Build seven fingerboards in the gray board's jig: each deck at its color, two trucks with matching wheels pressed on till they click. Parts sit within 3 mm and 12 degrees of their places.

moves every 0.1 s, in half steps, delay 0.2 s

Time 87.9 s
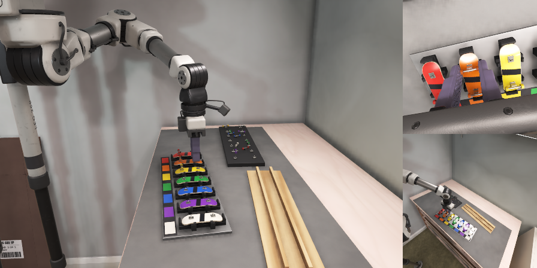C518 R493585449501600500515500401025e434493509

R500516500
R500508500
R500502500498500502510
R500500500
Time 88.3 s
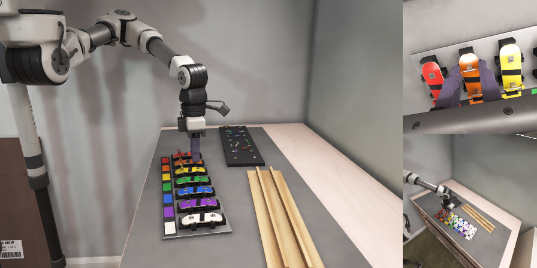C518 R493585449501600500515500401025e434493509

R500500500500500500500
hold
R500498500
R500490500
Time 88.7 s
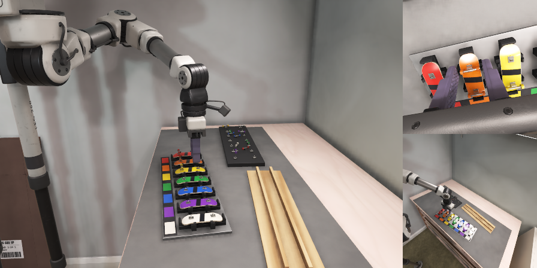C518 R493585449500600500514500401035e434493509

R502478502500502500500
R512464511500506500500
R527458527500512500500
R550468550500520500500
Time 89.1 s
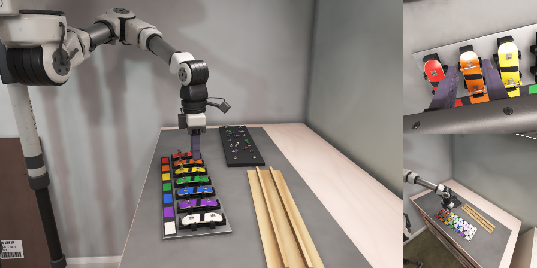C518 R493582449500600500513500401035e434491508

R569482567500526500500
R579492577500528500500
R579498579500528500500
R579502579500528500500
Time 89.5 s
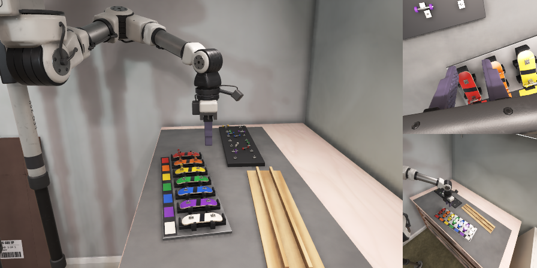C518 R505576461500600500498500400035e433490508

R577506575502528498500
R567516565502528498500
R552522552502528498500
R533528531500524500500
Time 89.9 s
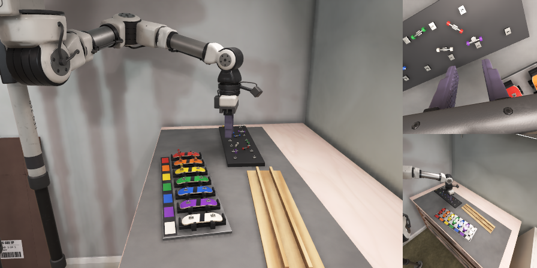C518 R521577477500600500478500402035e438495508

R517526515500518500500
R506516504
hold
R500500500
